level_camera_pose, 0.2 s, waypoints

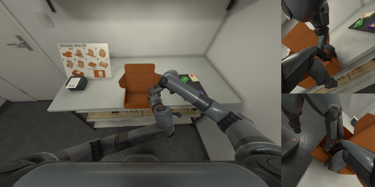R 107 584 406, 16 99 -1, -99 16 0, 4, tips 17 39 122, 25 59 124, 6 60 124, -14 61 120. L 96 538 319, -3 97 23, 10 23 -97, 77, tips 16 0 124, 28 -93 125, 6 -93 125, -17 -93 121. Base. Head 0 52. Camera 1445, 0 79 62, 100 0 0
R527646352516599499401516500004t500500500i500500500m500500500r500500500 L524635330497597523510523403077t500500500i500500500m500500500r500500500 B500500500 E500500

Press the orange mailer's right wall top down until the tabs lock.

R527647352516599500401516500000t504523489i499487495m500492497r500497499 L524636330497597522510522403077t500499500i500499500 E497496
